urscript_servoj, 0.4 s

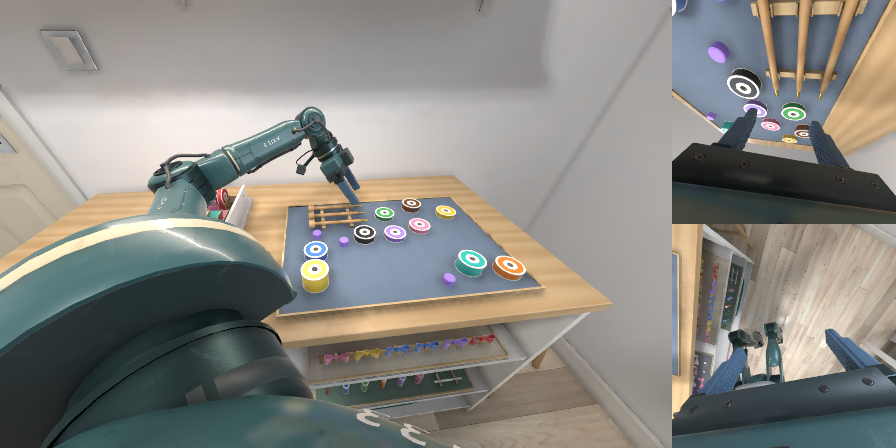R joints -15 136 41 93 -44 102 -148, 379 -295 1107, 0 0 -100, 0 -100 0, 110. L joints 54 78 -41 86 -74 80 -44, 486 444 881, 35 -42 -83, 75 66 -2, 72. Torso joints 242. Base. Head 49 37. Camera 87 65 1184, 53 60 -60, 75 -66 0
servoj([-0.2623, 2.3723, 0.7222, 1.6249, -0.7642, 1.7833, -2.5897]) # right
rq_move(0) # right
servoj([0.9510, 1.3685, -0.7095, 1.4971, -1.2895, 1.4021, -0.7676]) # left
rq_move(87) # left
set_torso([0.242])
set_base([0.000, 0.000, 0.0000])
set_head([0.8516, 0.6462])

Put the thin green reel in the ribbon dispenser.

servoj([-0.2616, 2.3724, 0.7223, 1.6243, -0.7637, 1.7845, -2.5896]) # right
servoj([0.9422, 1.1745, -0.7216, 1.3089, -1.2232, 1.2339, -0.9189]) # left
set_base([0.000, 0.000, 0.0001])
